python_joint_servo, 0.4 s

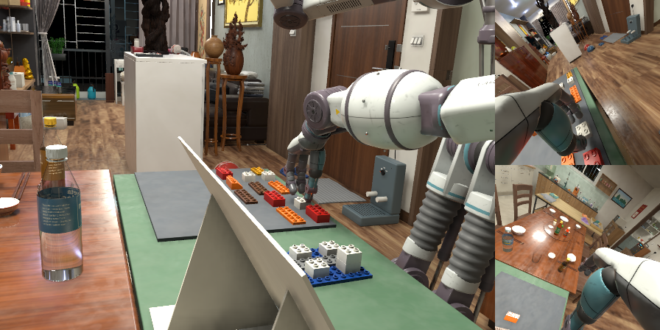R joints 74 47 -47 119 54 -101 53, 639 -187 514, 0 0 -100, 100 0 0, 119, tips 21 -14 152, 30 130 154, 6 130 155. L joints 45 45 -76 115 57 -46 -15, 426 10 52, 1 -2 -100, -19 98 -2, 36, tips 21 -29 154, 34 -86 155, 9 -86 155. Torso joints 566. Camera 779 1088 398, -19 -95 -25, -98 18 5
right.servo_j([1.295, 0.814, -0.812, 2.076, 0.944, -1.764, 0.928])
right.gripper.move(0.119)
right.move_thumb(0.021, -0.014, 0.152)
right.move_index(0.030, 0.130, 0.154)
right.move_middle(0.006, 0.130, 0.155)
left.servo_j([0.787, 0.785, -1.320, 2.010, 0.989, -0.806, -0.266])
left.gripper.move(0.036)
left.move_thumb(0.021, -0.029, 0.154)
left.move_index(0.034, -0.086, 0.155)
left.move_middle(0.009, -0.086, 0.155)
torso.move(0.566)

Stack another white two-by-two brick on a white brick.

left.servo_j([0.776, 0.776, -1.329, 1.980, 0.991, -0.785, -0.294])
left.gripper.move(0.037)
left.move_thumb(0.021, -0.029, 0.153)
